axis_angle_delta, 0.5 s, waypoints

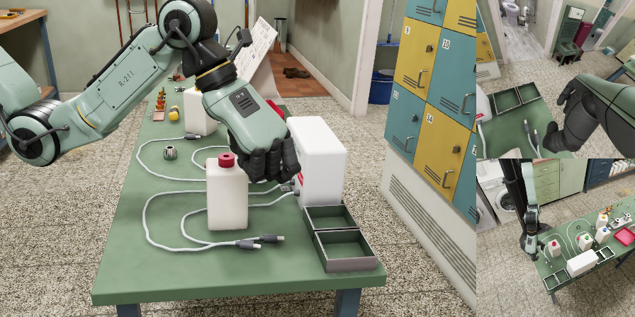R 596 -395 190, 19 23 -95, 29 -94 -17, 26, tips 22 24 129, 22 86 130, 8 52 90, -13 48 80. Camera 293 -928 516, 39 81 -45, 90 -44 0

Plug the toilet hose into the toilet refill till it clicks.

position: 1.2 0.8 -6.2; rotation: 0.23 0.02 -0.97 20.0; gripper: 2.0; thumb: 0.1 0.5 -0.1; index: 0.1 -0.5 -0.1; middle: 0.0 0.0 -0.1; ring: 0.0 0.1 0.0
